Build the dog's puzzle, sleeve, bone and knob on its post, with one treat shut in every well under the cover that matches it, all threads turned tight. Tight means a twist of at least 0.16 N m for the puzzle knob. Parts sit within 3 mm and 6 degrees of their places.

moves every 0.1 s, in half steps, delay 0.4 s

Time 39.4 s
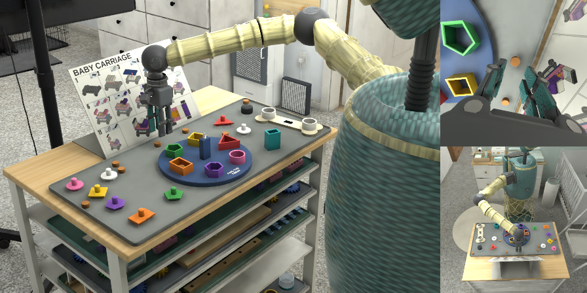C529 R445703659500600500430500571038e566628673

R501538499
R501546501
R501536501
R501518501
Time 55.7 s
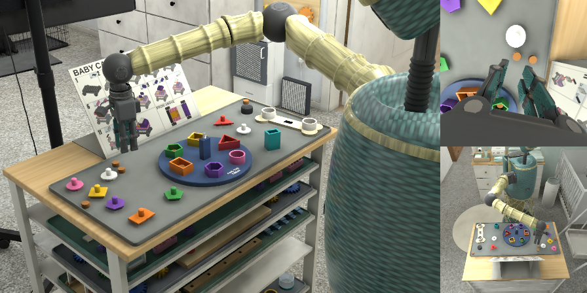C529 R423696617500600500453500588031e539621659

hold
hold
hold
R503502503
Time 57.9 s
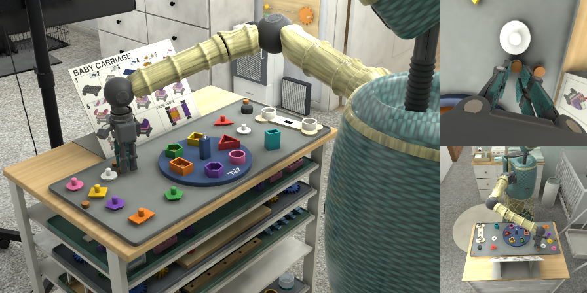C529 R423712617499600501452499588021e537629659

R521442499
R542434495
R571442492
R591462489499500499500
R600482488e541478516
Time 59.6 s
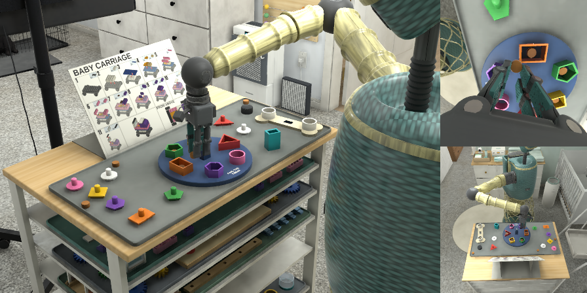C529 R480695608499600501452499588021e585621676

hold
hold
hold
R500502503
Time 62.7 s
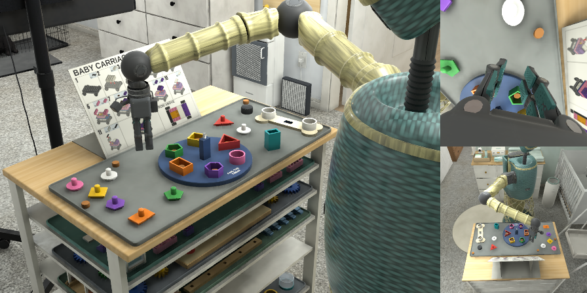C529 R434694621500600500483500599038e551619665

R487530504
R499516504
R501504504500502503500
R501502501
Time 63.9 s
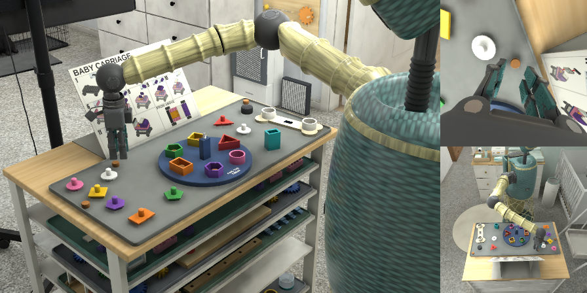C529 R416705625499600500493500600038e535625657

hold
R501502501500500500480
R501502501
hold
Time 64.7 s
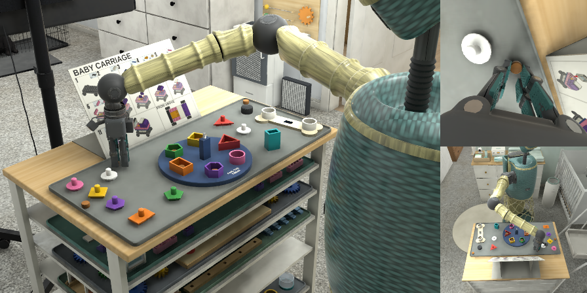C529 R417712625499600500493500600021e534629657

R506432500
R514412500e493452484
R534406503e511448494
R558416502e524446502
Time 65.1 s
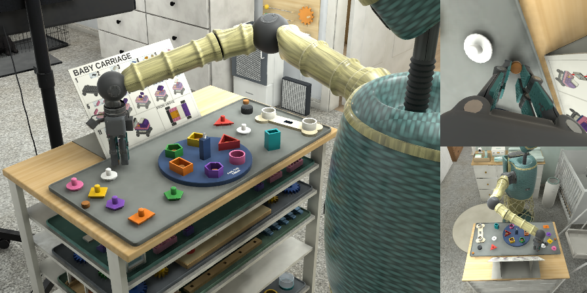C529 R417709625499600500493500600021e534628657

R581438502e542452512
R596460501e551464517
R606482499
R610496501
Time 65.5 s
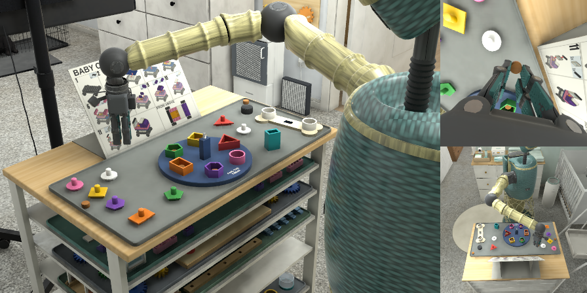C529 R420693625499600501493499600021e539620659

R613502501
R613504501
R612504499
R612504499e556498514
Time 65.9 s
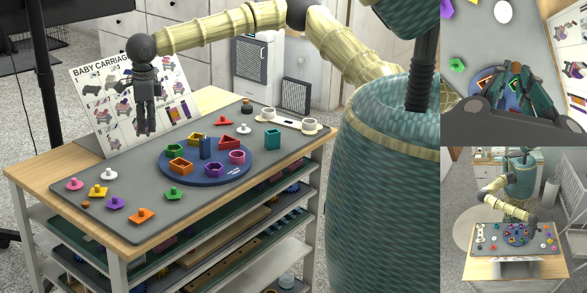C529 R442682624498600501493499600021e557615666

R612504499e558502513
R610504501e557500509
R613508501e561502507
R612512499e555506505
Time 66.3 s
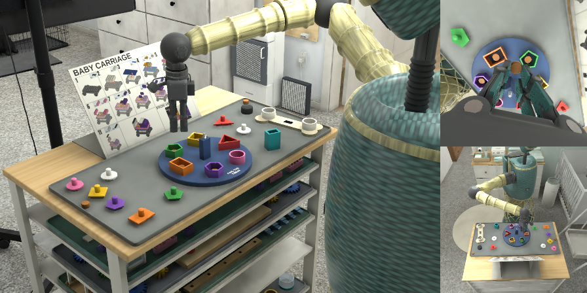C529 R466683624498600501493499600021e578615674

R607526501e551514503
R598544502
R572566502
R547580502
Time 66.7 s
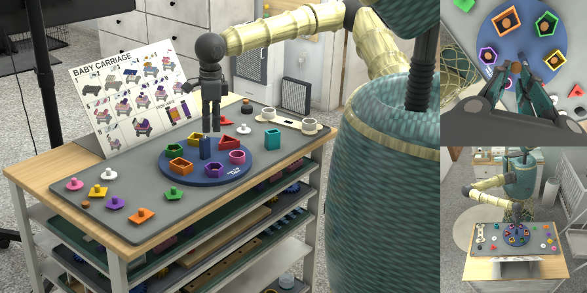C529 R490683623498600501493499600021e600621678

R523572500
R507550501
R501526501
hold
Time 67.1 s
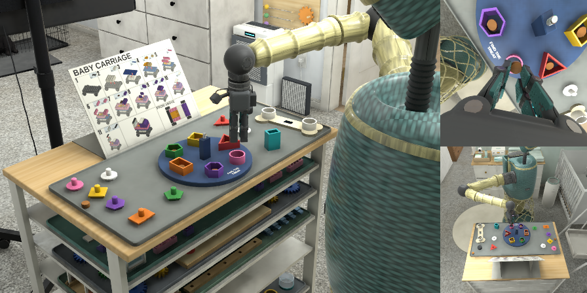C529 R508694623499600500493499600021e619630679

R501502501
hold
hold
hold
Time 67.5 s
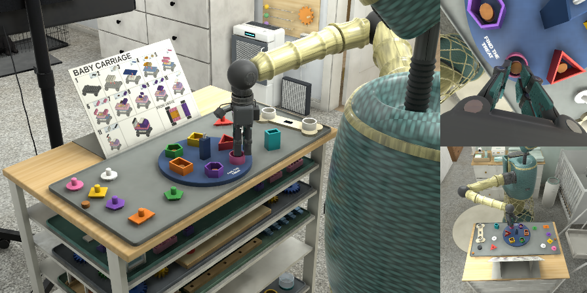C529 R509703623499600500493500600021e620633680

R501502501500498500510
hold
R500502503500500500500
hold
R497492500
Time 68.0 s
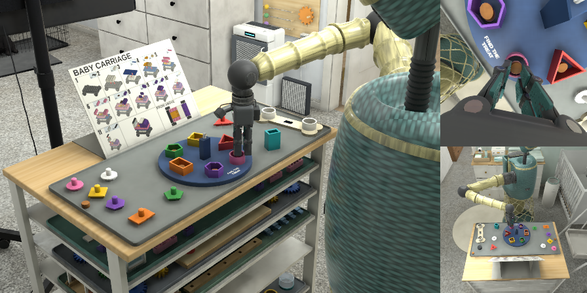C529 R509702623499600500493500600021e620633680

R496474496500498500500
R477464480500494500505
R452468457500486500500
R431478439500482500500e349438489
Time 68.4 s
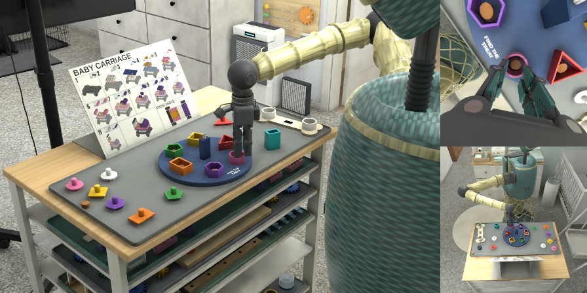C529 R509702623499600501492499600031e620633680

R420490430500480500500
R420498427499478501500
R420500427499478501500
R420502427499478501500
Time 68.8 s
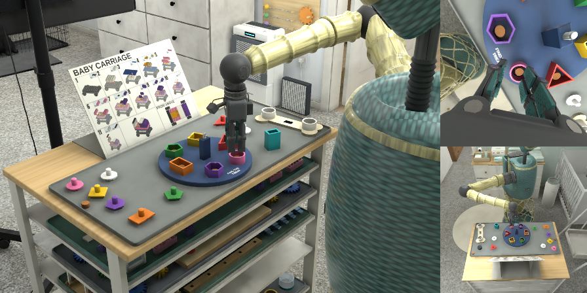C529 R502695616499600501485499599036e613628680

R418506429500478500500e338458450
R420510430499478501500e343470444
R425518433499480501500e350480440
R441524449499484501500
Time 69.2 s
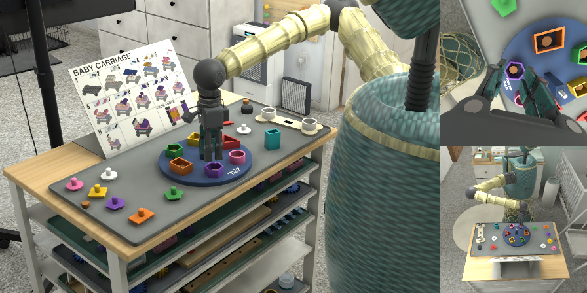C529 R484694600500600501470499595036e587619676

R465532470499490501500
R485528487
hold
R500504503
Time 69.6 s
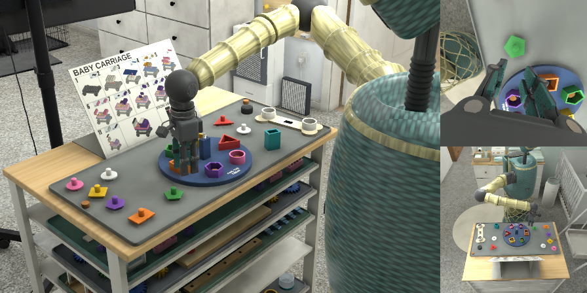C529 R469696587500600501457499590036e562616669

hold
hold
R501516501
R500530500
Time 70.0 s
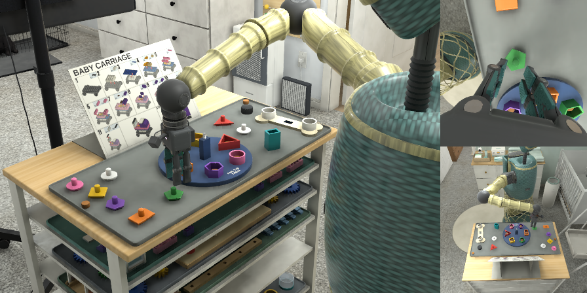C529 R464700582500600500453500588036e554617666

R500542500
R501546501
R501534501
R501518501
hold
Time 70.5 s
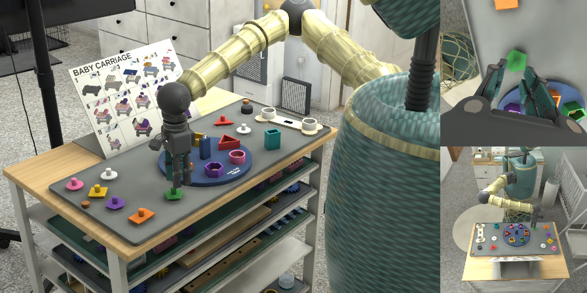C529 R464703582500600500453500588036e554618666

hold
R500500503500498500464
hold
R501502501
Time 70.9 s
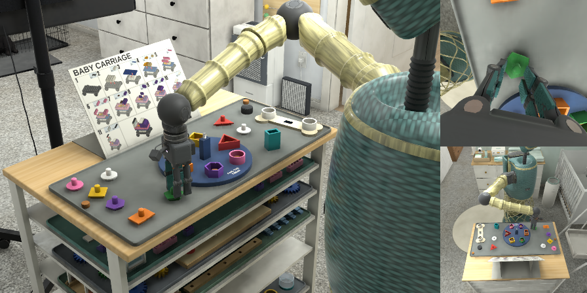C529 R464710582500600500453500588036e552621666

hold
R501500501
R501484504
R500464508500502500500
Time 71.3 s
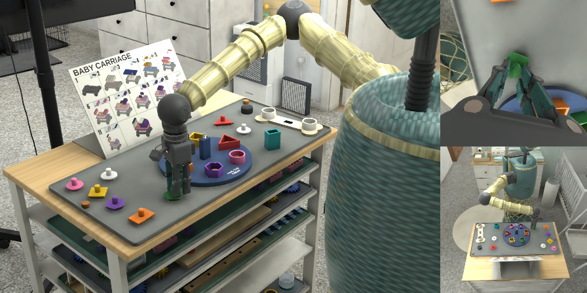C529 R464710582500600500452500588015e552621666

R497446525500508500500e483468483
R493442549500516500500e496470490
R488454576500522500500e504474496
R485472593500528500500e507478499
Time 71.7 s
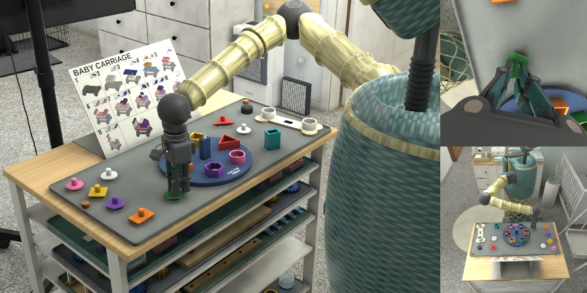C529 R464709582500600500452499588014e552620666

R484488600500530500500e504486499
R482496605500530500500e496492496
R482502605500530500500e493494496
R484504603501530501500e489496494
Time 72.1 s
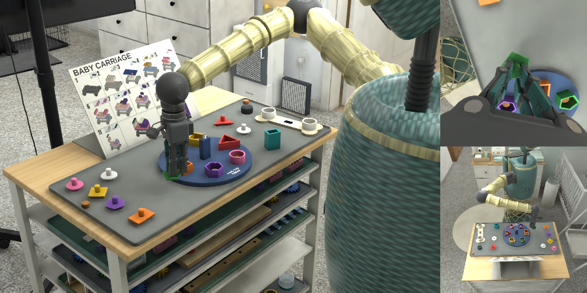C529 R462697592499600500462499592014e560617668

R485506596501530501500
R485506588501526501500
R490510566501520501500
R494512542503512500500
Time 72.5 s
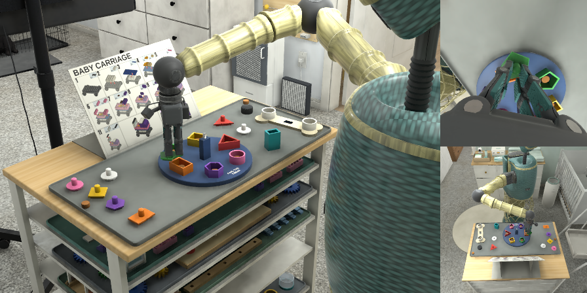C529 R459695613500600499484501599014e568619672

R497508520501506499500
R500504506500502500500
R500502500
hold
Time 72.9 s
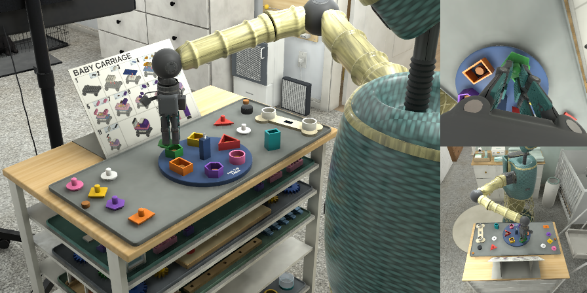C529 R456697632499600500503500600014e572621673

hold
hold
R503502500
hold
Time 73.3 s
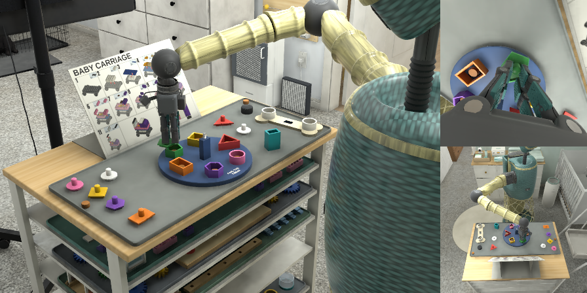C529 R455697634499600500506500600014e572621673

hold
hold
R517502500
R530502499
R528506500
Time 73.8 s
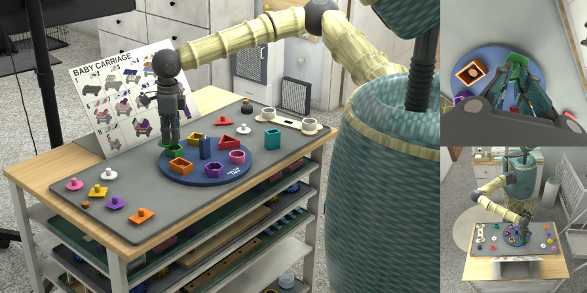C529 R455697634499600500506500600014e572621673

R518510502
R508514503
R503514503
R501516501
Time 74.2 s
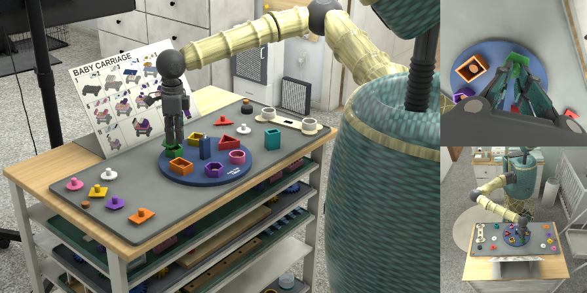C529 R459698634499600501506499600014e575621674

R501516501
hold
hold
R501504501500500500515
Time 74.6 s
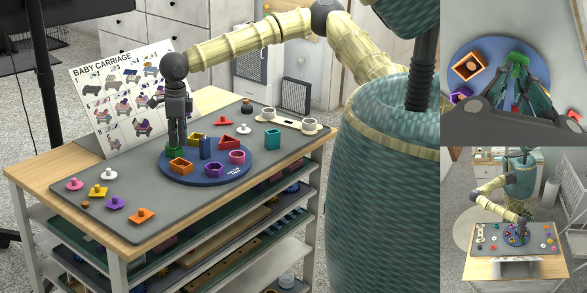C529 R461700634499600500506500600014e576622675

hold
hold
hold
R500498500
R499484501
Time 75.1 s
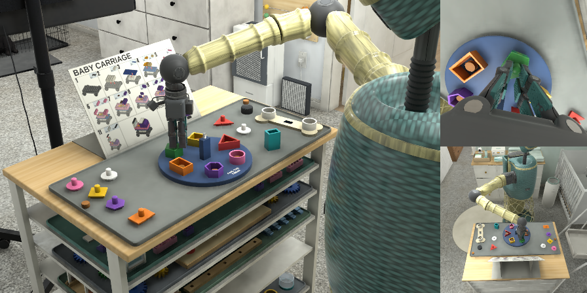C529 R461701634499600501506500600014e576623675

R503466506500500500506
R517454528
R534454554
R545466577e534492506
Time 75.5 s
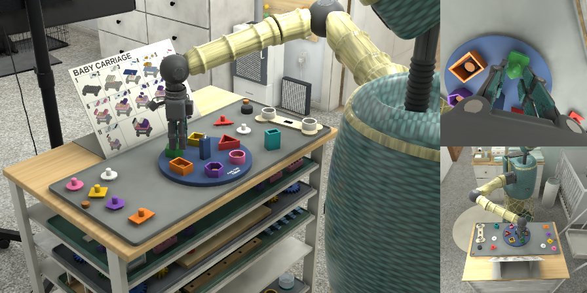C529 R461702634499600501506499600030e576623675

R549484587
R550498591
R553502591
R555500589
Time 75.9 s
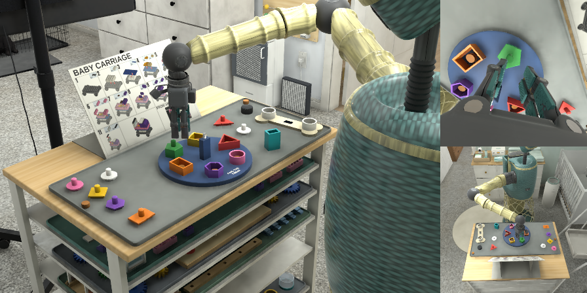C529 R464692639499600501506499600036e582620676

R553500591
R553504591
R553506591
R552508589e531506500
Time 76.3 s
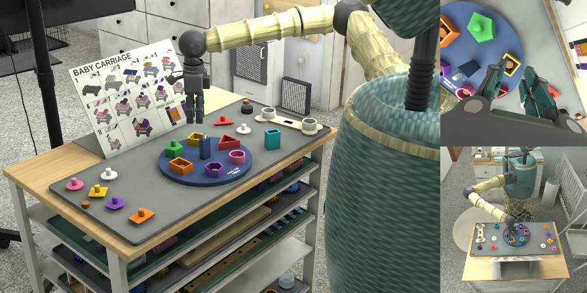C529 R475690658499600500506500600036e597624679

R550514588e525508500
R545528579e520510500
R538540567
R522544540
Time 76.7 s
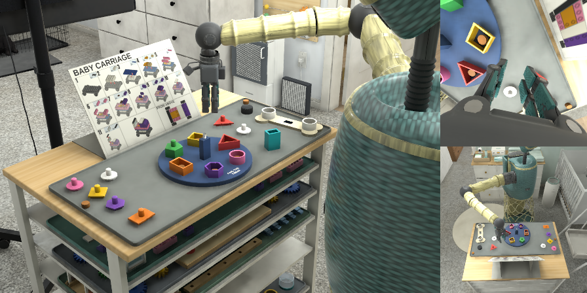C529 R487690677499600500506500600036e610628680

R510540518
R501524504
hold
hold
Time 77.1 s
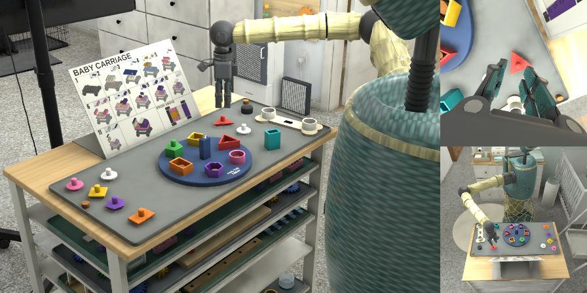C529 R496695694500600500506500600036e618633680

R501502501
R501506501
R506516497
R509528492
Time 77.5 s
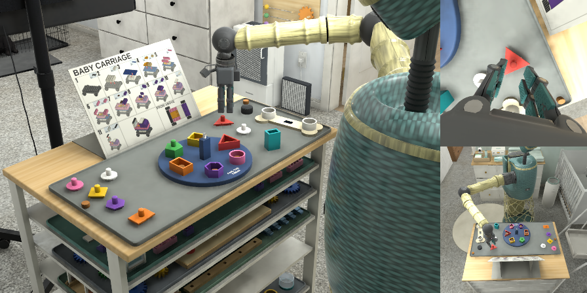C529 R498700697500600501506499600036e618634680

R506542494
R501548499
R500536503
R500518503
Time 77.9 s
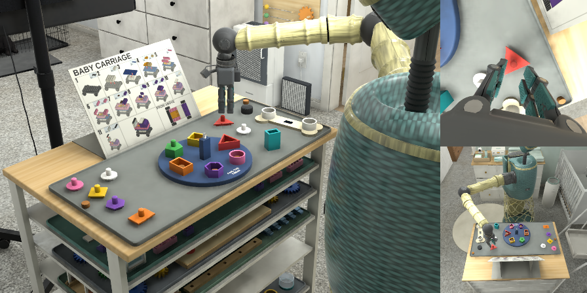C529 R498701696500600501506499600036e619635680

R500508500
hold
hold
R501502501499498501464
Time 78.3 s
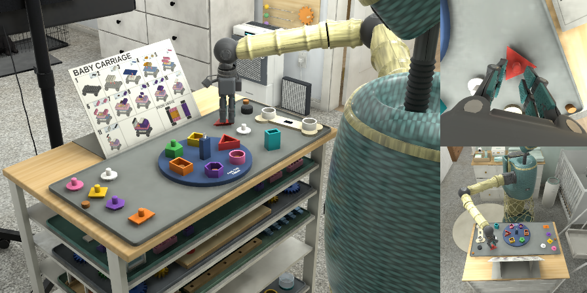C529 R499710696500600501506499600036e619636680

hold
R501502501500500500500
hold
R499500501
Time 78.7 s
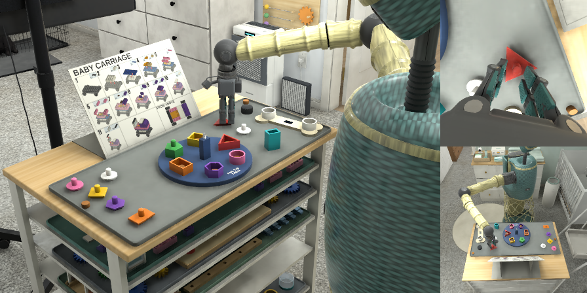C529 R499710695500600501506499600036e618636680

R499486501
R500468497
R500450480500498500500
R499442459500496500500
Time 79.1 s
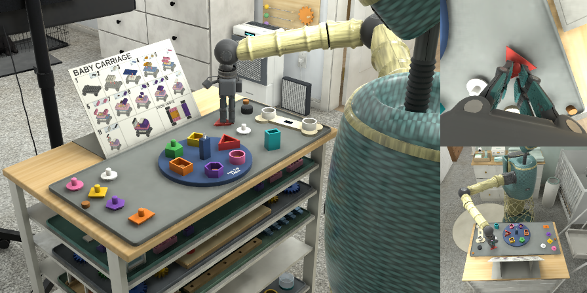C529 R499710695499600501505499600014e619636680

R499452434500494500500
R498470415499494499500
R496486408497492500500
R495496404497492500500
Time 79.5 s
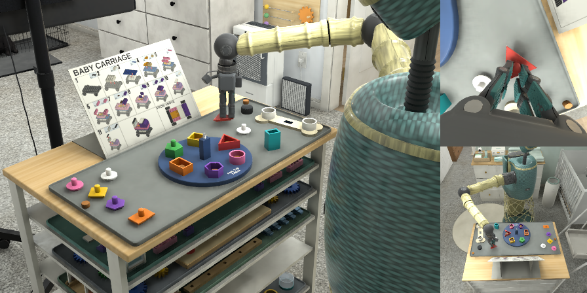C529 R499705695499600501505499600014e620635680

R496502402497492500500e467482501
R498502404497492500500e459482501
R498506409497492500500
R496508419500494500500
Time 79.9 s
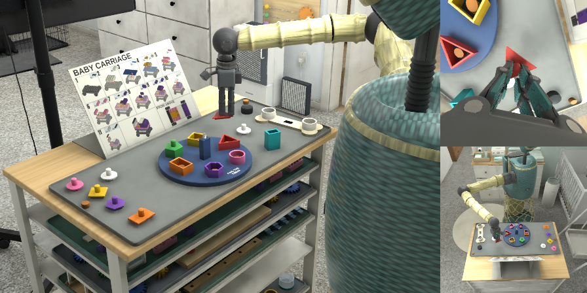C529 R498695677499600501500499600014e621633680

R498512441500496500500
R499512462497496500500
R500510483
hold
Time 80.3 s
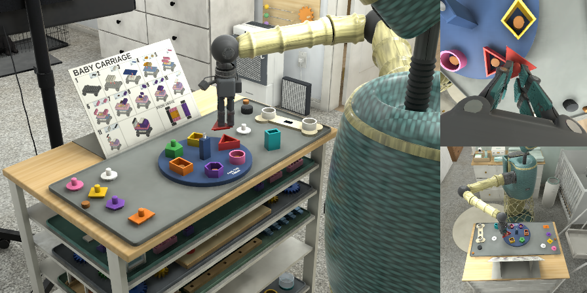C529 R497695656499600501494499600014e619632680

hold
hold
R516502504
R530504504
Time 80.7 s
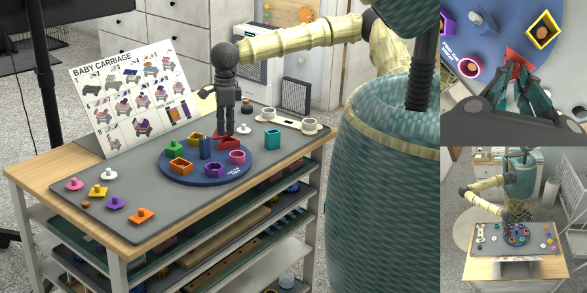C529 R497697646500600500491499600014e616631680

R530506504
R520510503
R508516503
R503518503
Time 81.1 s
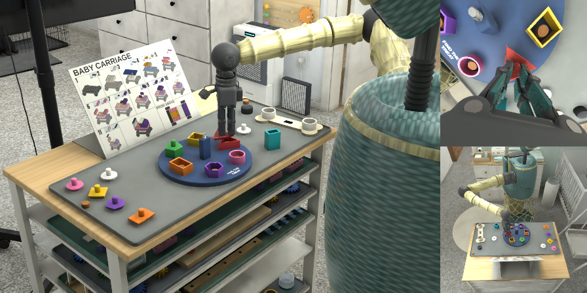C529 R499697647500600500491500600014e617631680

R501516501
R500514500
R500510500
hold
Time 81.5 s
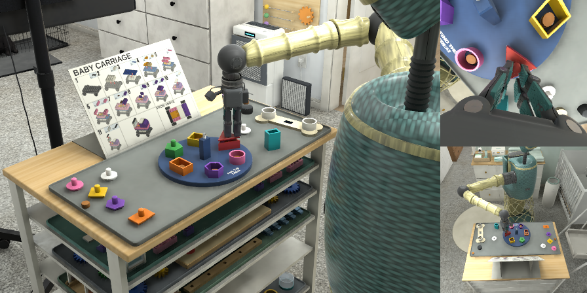C529 R502700647500600500491500600014e622633680

hold
R500504503500500500515
hold
hold
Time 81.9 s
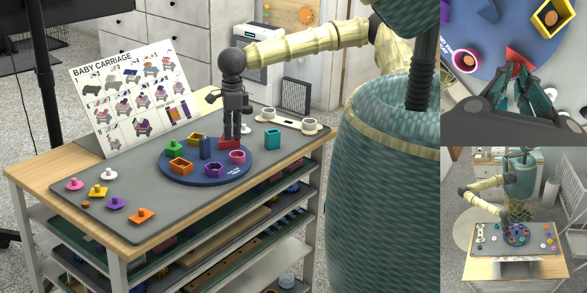C529 R502701647499600500491500600014e622634680

R501504501
R501492501
R501470501
R494448491500500500506
R483430472
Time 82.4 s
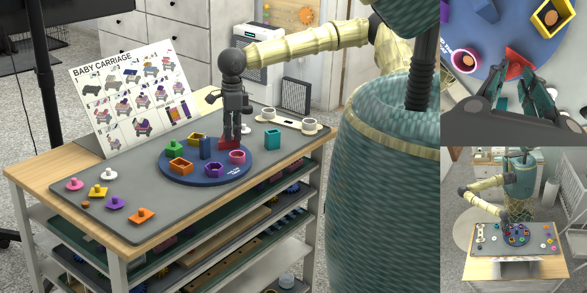C529 R502702647500600500491500600030e622634680

R466434449
R454454428e394440495
R447476412e376440491
R445492408e367442485
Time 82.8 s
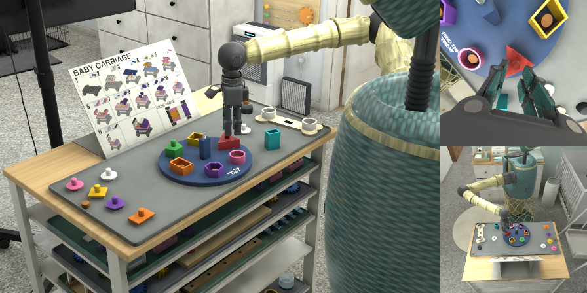C529 R502695646499600500491500600032e622632680

R444498406
R444502406
R443502408
R443502408
